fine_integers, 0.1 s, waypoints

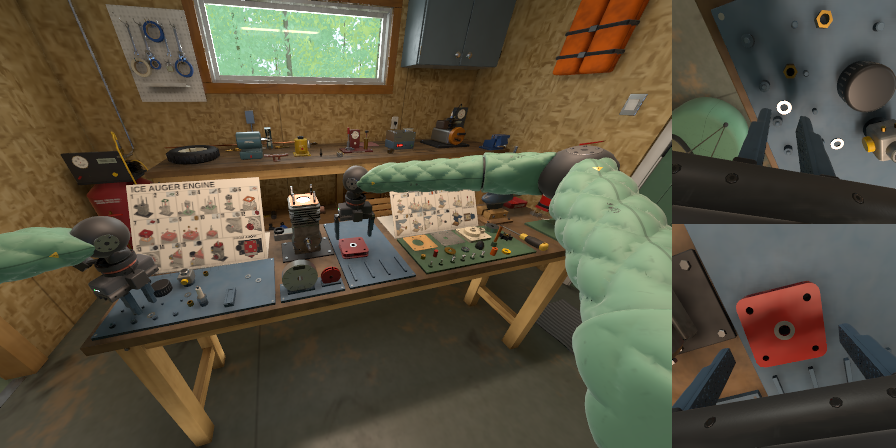R 800 -266 72, 0 0 -100, -8 -100 0, 110. L 661 352 46, 0 0 -100, 86 -51 0, 28. Base. Camera 149 -22 518, 83 -23 -50, -26 -97 0
79993,-26612,7198,31381,-1268,70,11000,66128,35235,4631,27248,15601,3,2800,0,0,0

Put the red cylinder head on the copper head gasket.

79961,-26609,5677,31380,-1270,71,11000,66138,35262,4610,27247,15599,3,2800,3,3,2
